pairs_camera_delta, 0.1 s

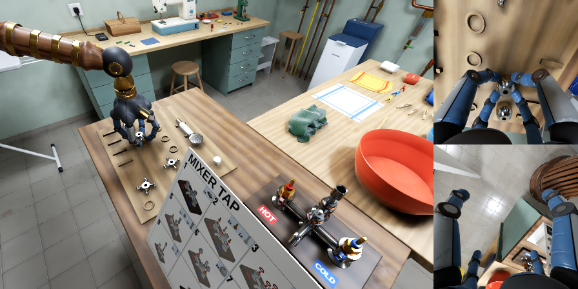R 287 443 -73, -4 70 71, -41 -66 63, 195, tips 0 -110 179, 109 0 179, 0 109 179, -109 0 179. L -287 -28 764, -4 70 71, 8 71 -70, 42, tips 0 30 179, 30 0 180, 0 -32 180, -31 1 180. Base. Camera 569, 4 -70 -71

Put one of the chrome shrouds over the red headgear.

R: position x=+0 y=+0 z=+0 rotation rx=+0.1 ry=+0.0 rz=+0.0 middle middle_x=+0 middle_y=+0 middle_z=+0 | L: position x=+0 y=-7 z=-8 rotation rx=+0.1 ry=+0.8 rz=+0.7 grip=-15 thumb thumb_x=+0 thumb_y=-2 thumb_z=+0 index index_x=-5 index_y=+0 index_z=-3 middle middle_x=+0 middle_y=+5 middle_z=-3 ring ring_x=+6 ring_y=-1 ring_z=-3 | base forward=+0 left=+0 turn_left=+0.0
